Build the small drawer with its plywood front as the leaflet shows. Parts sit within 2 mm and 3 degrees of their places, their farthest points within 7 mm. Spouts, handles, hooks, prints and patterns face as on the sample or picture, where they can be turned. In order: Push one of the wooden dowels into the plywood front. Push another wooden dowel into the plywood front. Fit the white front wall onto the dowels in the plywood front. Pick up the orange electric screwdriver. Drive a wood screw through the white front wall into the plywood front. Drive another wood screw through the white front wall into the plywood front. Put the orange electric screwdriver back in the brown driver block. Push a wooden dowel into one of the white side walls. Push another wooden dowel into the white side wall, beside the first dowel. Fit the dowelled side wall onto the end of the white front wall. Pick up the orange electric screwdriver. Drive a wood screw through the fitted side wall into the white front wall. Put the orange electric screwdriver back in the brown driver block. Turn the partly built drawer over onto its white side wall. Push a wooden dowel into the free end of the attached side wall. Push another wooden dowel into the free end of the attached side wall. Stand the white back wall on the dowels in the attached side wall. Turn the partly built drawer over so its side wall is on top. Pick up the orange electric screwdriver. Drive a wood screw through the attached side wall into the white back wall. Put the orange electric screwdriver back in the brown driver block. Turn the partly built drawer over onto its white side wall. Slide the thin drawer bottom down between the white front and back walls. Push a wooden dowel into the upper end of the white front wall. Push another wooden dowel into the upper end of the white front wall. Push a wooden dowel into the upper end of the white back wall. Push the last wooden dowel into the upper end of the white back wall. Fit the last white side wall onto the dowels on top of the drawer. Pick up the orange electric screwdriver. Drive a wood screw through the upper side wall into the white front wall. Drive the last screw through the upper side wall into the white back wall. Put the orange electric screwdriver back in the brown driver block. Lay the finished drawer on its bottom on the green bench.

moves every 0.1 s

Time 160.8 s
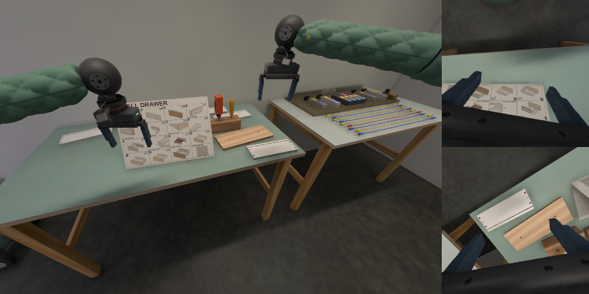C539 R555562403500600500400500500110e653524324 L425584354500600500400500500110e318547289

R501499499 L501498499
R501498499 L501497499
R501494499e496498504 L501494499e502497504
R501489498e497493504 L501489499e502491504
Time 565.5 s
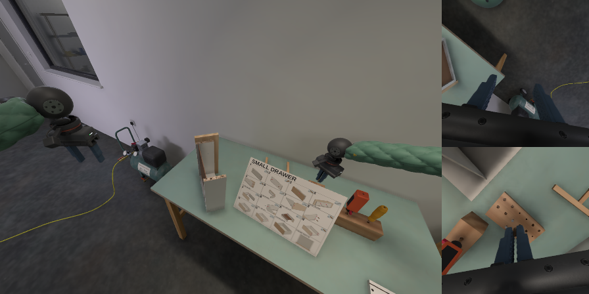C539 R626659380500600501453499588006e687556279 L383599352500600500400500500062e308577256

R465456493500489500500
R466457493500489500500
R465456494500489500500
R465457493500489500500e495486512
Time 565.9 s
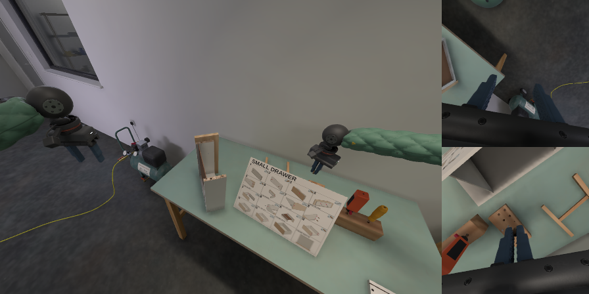C539 R612641378500600502440498580006e687552280 L383599352500600500400500500062e308577256

R464457493500489500500e493484516
R463459492500489500500e493486516
R461461492500488500500e490487521
R458467492501487500500e487487525
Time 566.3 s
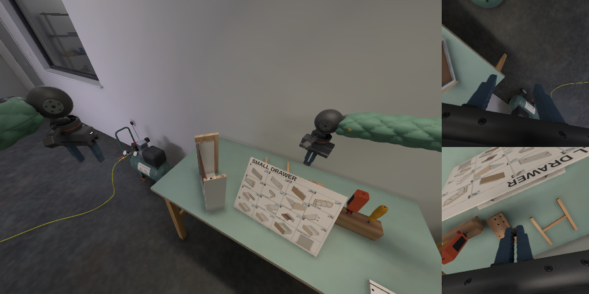C539 R596624375500600502427498568006e685546285 L383599352500600500400500500062e308577256

R454472492501487500500e485485529
R451480490500486500500e482487533
R448486490500485500500e480488536
R447491490500485500500e477491539
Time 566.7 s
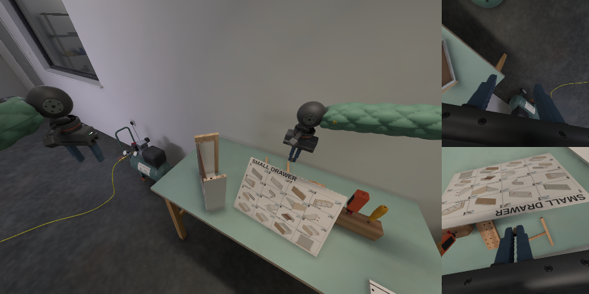C539 R577617372500600503416498554006e678540296 L383599352500600500400500500062e308577256

R447495490501485500500e474490540
R447499489501485500500e470492542
R448499489501486500500e469493541
R448499489500486501500e466494541
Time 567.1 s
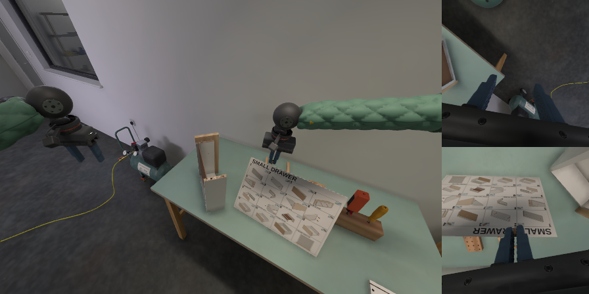C539 R552616367500600504405498532006e667536312 L384599352500600500400500500062e309577256

R447499489500485501500e462495542
R447499490501485500500e459495542
R447499490501485500500e456496541
R446498490501485500500e454496540
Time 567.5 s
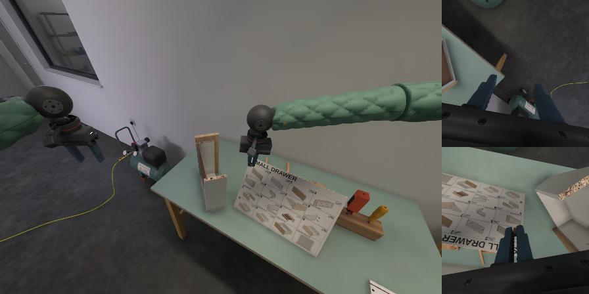C539 R529616363499600504401499510006e651533329 L384599352500600500400500500062e309577256

R447498489501486500500e454496537
R447499489501486500500e450498536
R448499489501485500500e451500533
R449498490501485500500e448501531
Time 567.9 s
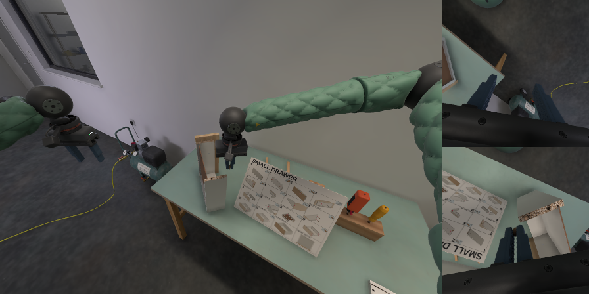C539 R507616359499600505401499489006e632531343 L384599352500600500400500500062e309577256

R451499490501487500500e449502528
R461503492501490500500e457504522
R473507494500492500500e469507516
R487511497e481510510
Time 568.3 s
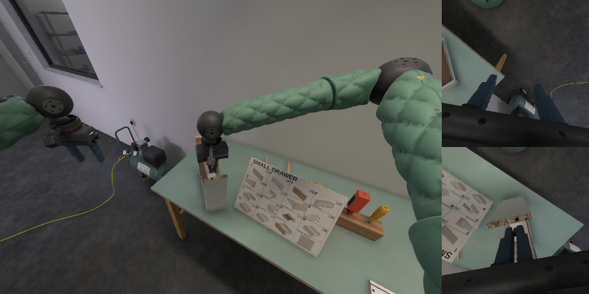C539 R492619357499600506403500475006e616531352 L385599352500600500400500500062e310577256

R497514499
R501510499
hold
R501498499501500500500
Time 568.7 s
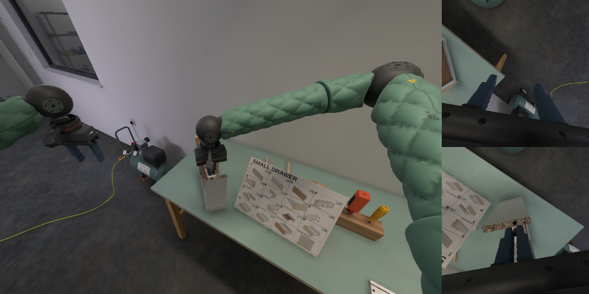C539 R491622357498600505403500475006e614533353 L384599352500600500400500500062e309577256

R501498499
hold
hold
hold
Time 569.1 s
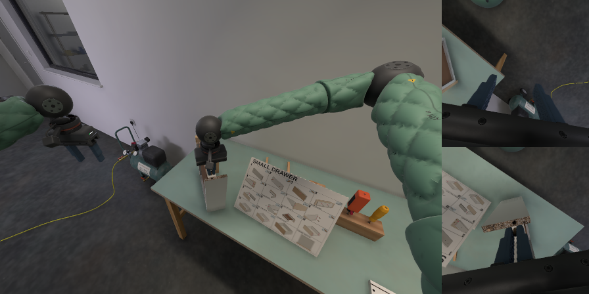C539 R491622357499600506403500475006e614533353 L384599352500600500400500500062e310577256

hold
R502499499
R503499498
hold
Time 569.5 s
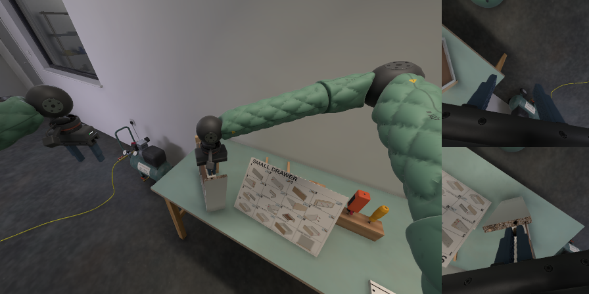C539 R492622357499600506403500475006e614533353 L384599352500600500400500500062e310577256

hold
hold
R501504499
R501509499500499500500
R501511500
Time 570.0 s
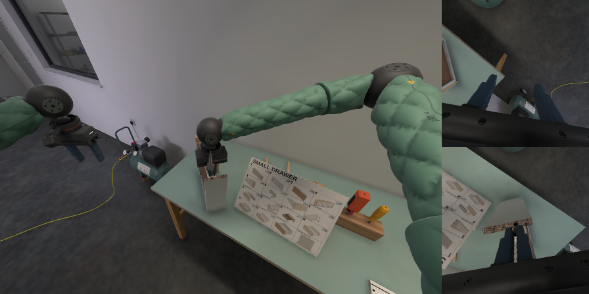C539 R492624357499600506403500475006e614535353 L384599352500600500400500500062e310577256

R501510500
R501508499
R501505499
R501503499
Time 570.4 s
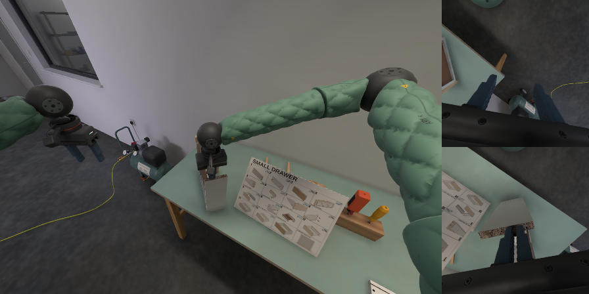C539 R491628357499600506403500474006e613537354 L384599352500600500400500500062e310577256

R501502499
R501501499
hold
hold
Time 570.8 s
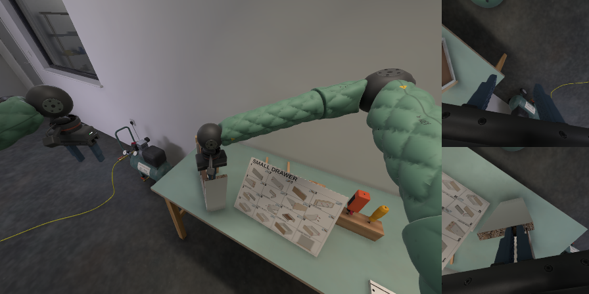C539 R491629357499600506403500474006e613538354 L384599352500600500400500500062e310577256

hold
R501499499500500501511
hold
hold
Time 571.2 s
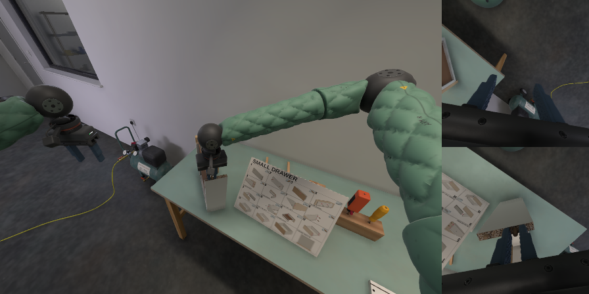C539 R491629357498600506403499474017e614538354 L384599352500600500400500500062e310577256

R501499498
R501498498
R501491498
R503485499
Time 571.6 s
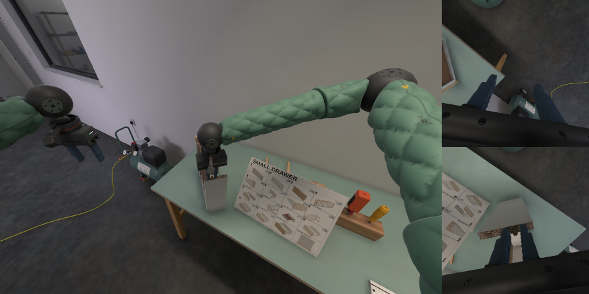C539 R491627357498600506403499474017e614537354 L384599352500600500400500500062e310577256

R508486500
R512492501e505497497
R510500501
R505506500
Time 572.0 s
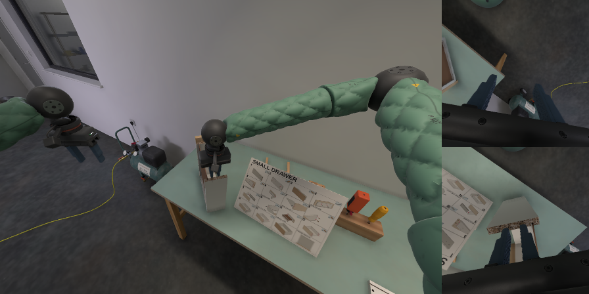C539 R495626358498600506403499474017e617536352 L384600352500600500400500500062e309577256

R502510500
R500509500
R500510500
R501511500
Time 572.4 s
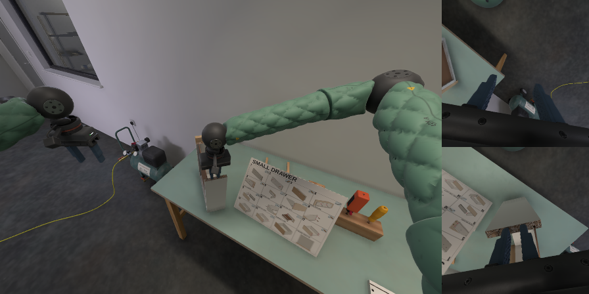C539 R494629358498600506403499474017e617538353 L384600352500600500400500500062e309577256

R501509500
hold
hold
hold
R502499499
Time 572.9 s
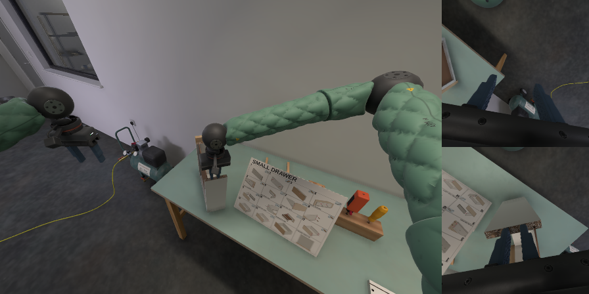C539 R494629359497600506403499474017e617539353 L384600352500600500400500500062e309577257

R502491498
R501480498
R501471496e497484498
R502472496e498483497
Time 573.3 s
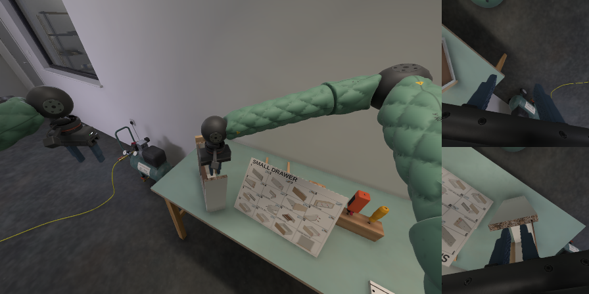C539 R495623358498600506403499474017e618534351 L384600352500600500400500500062e309577255

R502480496e497492499
R501489498e497499501
R501496499
hold
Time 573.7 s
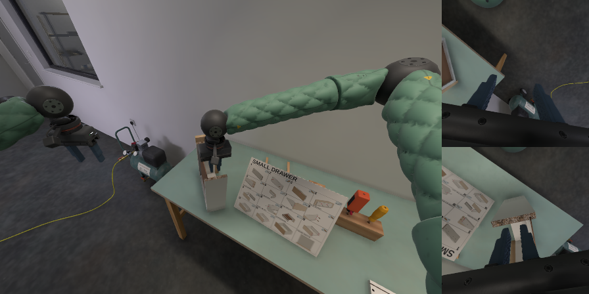C539 R495617358498600506403499474017e618531351 L384599352500600500400500500062e309577256

hold
hold
hold
hold
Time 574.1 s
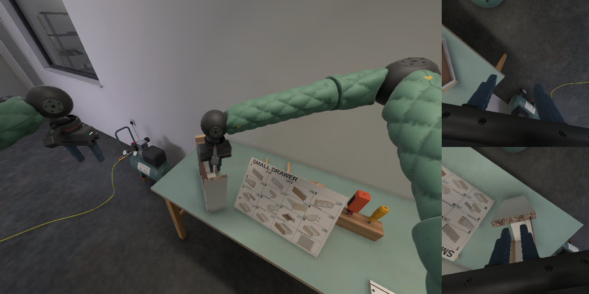C539 R495617357498600506403499474017e619531350 L384599352500600500400500500062e309577256

R500498498
hold
hold
hold
R501499498 B499499500
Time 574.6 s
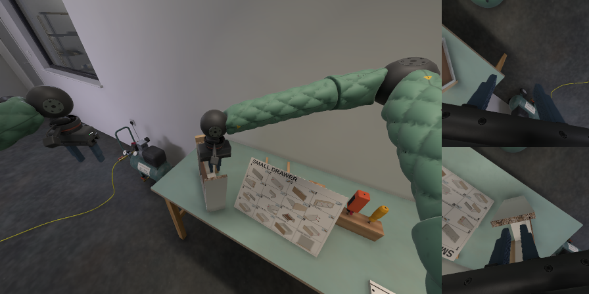C539 R495617357498600506403499474017e618531350 L384599352500600500400500500062e309577256

B497494500
B493487500
B489481500
B485474500
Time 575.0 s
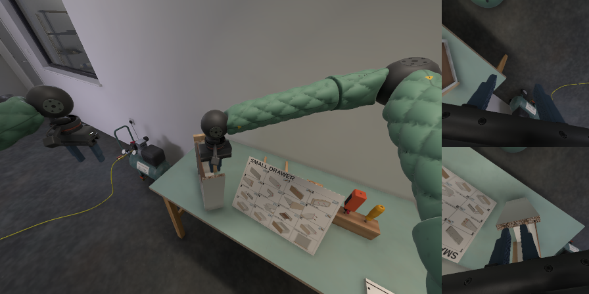C539 R496617356498600506403500474017e621531349 L385600351500600500400500500062e311577255

B482468500
B478461500
B476458500
B473452500
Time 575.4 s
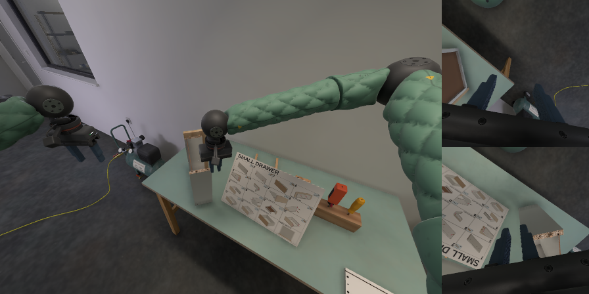C539 R495617357498600506403499474017e619531350 L385599351500600500400500500062e310577256

B471448500
B468443500
B467441500
B465437499
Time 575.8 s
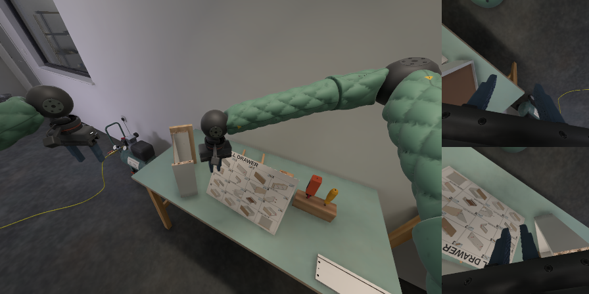C539 R495617357498600506403500474017e620531350 L385599352500600500400500500062e311577256

B464437500
B463435500
R500499499 B464435500
B464437499
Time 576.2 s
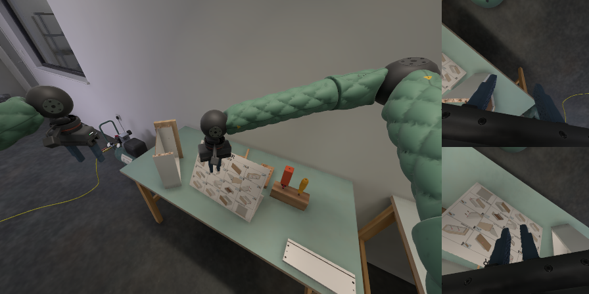C539 R494617357498600506403499474017e618531351 L384599352500600500400500500062e309577256

B464437500
B467440500
B468442500
B469446500
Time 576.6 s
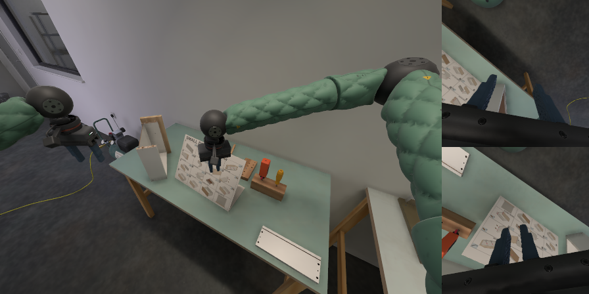C539 R494617357498600506403499474017e618531351 L384599352500600500400500500062e309577256

B472451500
B475455500
B477460500
B480465500
